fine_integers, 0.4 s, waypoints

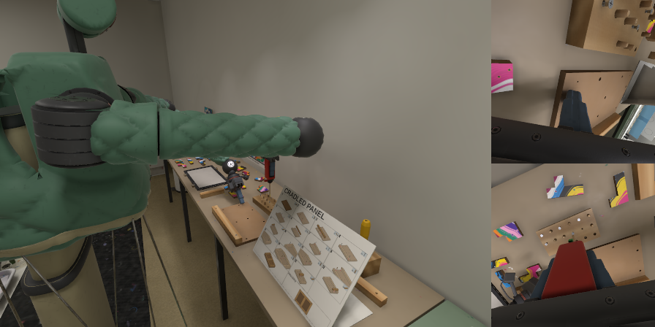R 716 284 1011, -1 0 -100, 3 -100 0, 42. L 585 357 827, 10 -67 -73, 11 -73 68, 0. Base. Camera 250 -824 1515, 27 89 -36, 95 -31 -3
71648,28368,101061,31381,421,-102,4185,58479,35686,82748,23885,1819,731,0,0,0,0

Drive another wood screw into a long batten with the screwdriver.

71648,28368,98861,31428,344,-96,3178,58477,35693,81748,23985,1842,704,0,38,-33,-2
